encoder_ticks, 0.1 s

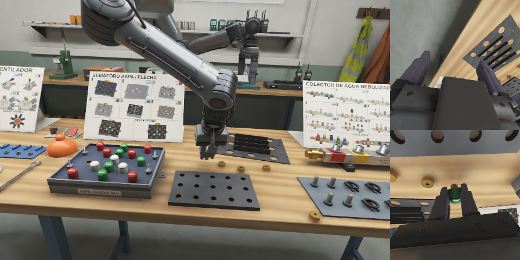R joints -45 38 18 99 -64 -17 -19, 143 -389 51, 7 40 -91, -98 18 0, 24. L joints 24 -11 -39 89 16 -115 25, 460 -50 270, 0 0 -100, 0 -100 0, 94. Torso joints 689. Base. Camera -104 -979 399, 30 88 -38, 95 -30 4
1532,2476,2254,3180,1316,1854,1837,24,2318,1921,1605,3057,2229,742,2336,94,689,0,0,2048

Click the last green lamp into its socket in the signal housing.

1558,2490,2250,3100,1278,1978,1796,0,2318,1921,1605,3058,2229,741,2336,94,689,0,0,2048
